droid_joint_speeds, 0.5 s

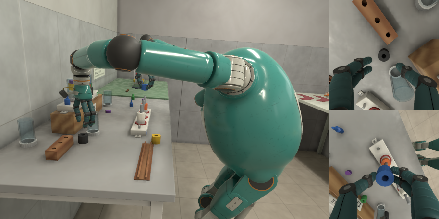R joints 103 54 -60 97 -84 102 76, 499 -124 181, 0 0 -100, -99 17 0, 28, tips 0 -23 145, 12 22 147, -12 23 146. L joints 104 67 -86 80 -80 81 11, 576 290 91, 0 0 -100, 91 -41 0, 53, tips 0 36 145, 12 -34 147, -12 -35 146. Torso joints 434. Base. Camera 43 936 386, 29 -92 -28, -95 -32 7

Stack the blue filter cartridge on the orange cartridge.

[0.05, -0.05, -0.06, 0.00, 0.01, -0.04, 0.06, 0.89, 0.000, 0.000, 0.000, 0.000, 0.000, 0.000, 0.000, 0.000, 0.000, -0.02, -0.01, -0.10, 0.00, 0.00, -0.12, -0.01, 0.57, 0.000, 0.000, 0.000, 0.000, 0.000, 0.000, 0.000, 0.000, 0.000, -0.003, 0.000, 0.000, 0.000]
